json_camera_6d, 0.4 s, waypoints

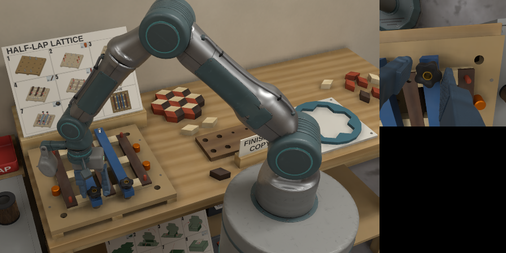R -295 186 1366, -2 79 61, -100 3 -7, 47. Base. Camera 1077, 2 -80 -60
{"arm": {"position": [-0.295, 0.186, 1.366], "rotation": [0.072, 0.608, -0.791, -0.997, 0.028, -0.069], "gripper": 0.047}, "base": [0.000, 0.000, 0.000]}

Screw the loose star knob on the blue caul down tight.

{"arm": {"position": [-0.286, 0.195, 1.352], "rotation": [0.817, 0.369, -0.444, -0.576, 0.484, -0.659], "gripper": 0.047}, "base": [0.000, 0.000, 0.000]}
